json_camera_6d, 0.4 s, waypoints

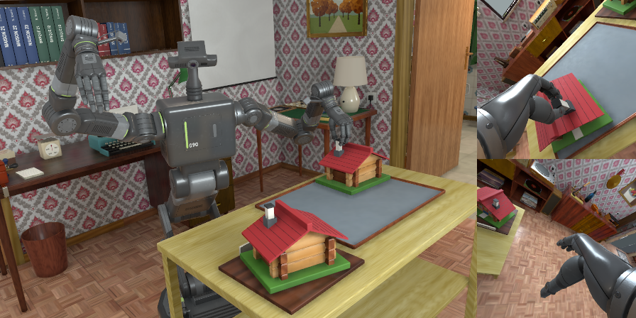R -372 -151 1128, 7 95 31, 38 26 -89, 96, tips 15 -12 123, 21 106 124, 4 106 125, -13 107 122, -28 104 102. L 399 -69 1635, 9 95 31, -52 -22 83, 13, tips 15 -32 125, 23 -61 125, 6 -60 126, -10 -43 56, -22 -41 51. Base. Camera 1445, -7 -95 -31
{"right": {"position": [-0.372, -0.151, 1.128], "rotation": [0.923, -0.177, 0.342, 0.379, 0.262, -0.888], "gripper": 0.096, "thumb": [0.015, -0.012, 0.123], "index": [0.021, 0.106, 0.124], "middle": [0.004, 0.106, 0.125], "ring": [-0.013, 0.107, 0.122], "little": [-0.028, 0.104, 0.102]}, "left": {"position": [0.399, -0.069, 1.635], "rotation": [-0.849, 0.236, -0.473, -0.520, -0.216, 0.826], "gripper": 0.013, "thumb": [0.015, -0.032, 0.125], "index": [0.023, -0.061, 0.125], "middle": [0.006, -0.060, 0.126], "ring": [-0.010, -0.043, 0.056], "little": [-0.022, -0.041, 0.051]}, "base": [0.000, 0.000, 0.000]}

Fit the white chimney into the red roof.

{"right": {"position": [-0.372, -0.151, 1.128], "rotation": [0.923, -0.177, 0.342, 0.379, 0.262, -0.888], "gripper": 0.096, "thumb": [0.015, -0.012, 0.123], "index": [0.021, 0.106, 0.124], "middle": [0.004, 0.106, 0.125], "ring": [-0.013, 0.107, 0.122], "little": [-0.028, 0.104, 0.102]}, "left": {"position": [0.400, -0.060, 1.638], "rotation": [-0.849, 0.236, -0.473, -0.521, -0.216, 0.826], "gripper": 0.000, "thumb": [0.016, -0.045, 0.121], "index": [0.022, -0.055, 0.123], "middle": [0.006, -0.053, 0.123], "ring": [-0.010, -0.042, 0.056], "little": [-0.022, -0.041, 0.051]}, "base": [0.000, 0.000, 0.000]}
